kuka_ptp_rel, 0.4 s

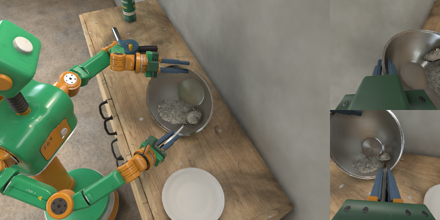R joints 74 2 -66 62 -84 37 -24, 476 192 66, 25 91 -33, 93 -32 -16, 12. L joints 65 80 -30 132 34 -89 4, 440 371 223, 87 46 -17, 13 -55 -83, 16. Torso joints 604. Camera 650 -280 878, -24 55 -80, 92 40 0

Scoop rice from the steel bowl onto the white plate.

R: PTP_REL {A1 0.56, A2 0.54, A3 0.30, A4 0.07, A5 -2.57, A6 -2.22, A7 -13.28}
R: GRIP(7.8)
L: GRIP(0.3)
